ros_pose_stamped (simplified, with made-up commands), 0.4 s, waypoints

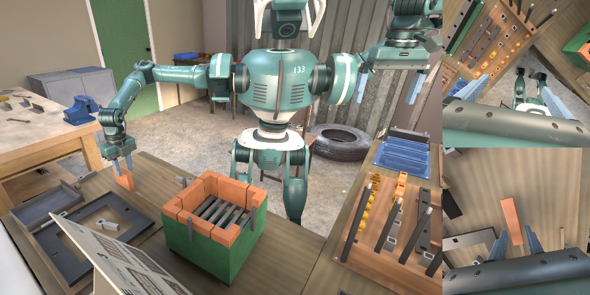R 303 -548 91, 0 0 -100, -87 50 0, 35. L 339 241 395, 0 0 -100, 0 -100 0, 110. Base. Camera 972 -78 574, -87 -14 -48, -14 99 -2
right_pose: {position: {x: 0.3032, y: -0.5477, z: 0.0910}, orientation: {x: 0.501, y: -0.865, z: 0.000, w: 0.001}}
right_gripper: {position: 0.0355}
left_pose: {position: {x: 0.3394, y: 0.2411, z: 0.3952}, orientation: {x: 1.000, y: 0.000, z: 0.000, w: 0.000}}
left_gripper: {position: 0.1100}
base: {forward: 0.0000, left: 0.0000, turn_left: 0.000}

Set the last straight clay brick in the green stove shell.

right_pose: {position: {x: 0.3035, y: -0.5480, z: 0.0788}, orientation: {x: 0.501, y: -0.865, z: 0.001, w: 0.001}}
left_pose: {position: {x: 0.3396, y: 0.2412, z: 0.3950}, orientation: {x: 1.000, y: 0.000, z: 0.000, w: 0.000}}
base: {forward: -0.0002, left: -0.0002, turn_left: 0.000}
